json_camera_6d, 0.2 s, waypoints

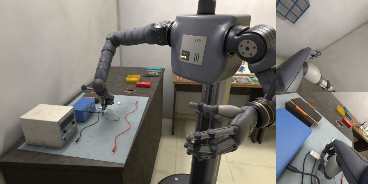R -205 110 1214, 1 94 34, 21 -34 92, 0, tips 17 38 106, 20 52 108, 7 45 63, -11 42 56, -22 41 52. L 119 63 415, -96 -5 28, 27 -53 81, 96, tips 15 12 123, 21 -106 124, 4 -106 125, -13 -107 122, -28 -104 102. Base. Camera 603, -2 -92 -39
{"right": {"position": [-0.205, 0.110, 1.214], "rotation": [-0.977, -0.061, 0.205, 0.213, -0.336, 0.917], "gripper": 0.000, "thumb": [0.017, 0.038, 0.106], "index": [0.020, 0.052, 0.108], "middle": [0.007, 0.045, 0.063], "ring": [-0.011, 0.042, 0.056], "little": [-0.022, 0.041, 0.052]}, "left": {"position": [0.119, 0.063, 0.415], "rotation": [-0.111, -0.849, -0.517, 0.266, -0.526, 0.808], "gripper": 0.096, "thumb": [0.015, 0.012, 0.123], "index": [0.021, -0.106, 0.124], "middle": [0.004, -0.106, 0.125], "ring": [-0.013, -0.107, 0.122], "little": [-0.028, -0.104, 0.102]}, "base": [0.000, 0.000, 0.000]}

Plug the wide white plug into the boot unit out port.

{"right": {"position": [-0.222, 0.109, 1.217], "rotation": [-0.975, -0.046, 0.217, 0.220, -0.314, 0.923], "gripper": 0.000, "thumb": [0.018, 0.049, 0.100], "index": [0.021, 0.041, 0.101], "middle": [0.007, 0.045, 0.063], "ring": [-0.011, 0.042, 0.056], "little": [-0.022, 0.042, 0.052]}, "left": {"position": [0.119, 0.063, 0.415], "rotation": [-0.111, -0.849, -0.516, 0.266, -0.526, 0.808], "gripper": 0.096, "thumb": [0.015, 0.012, 0.123], "index": [0.021, -0.106, 0.124], "middle": [0.004, -0.106, 0.125], "ring": [-0.013, -0.107, 0.122], "little": [-0.028, -0.104, 0.102]}, "base": [0.000, 0.000, 0.000]}
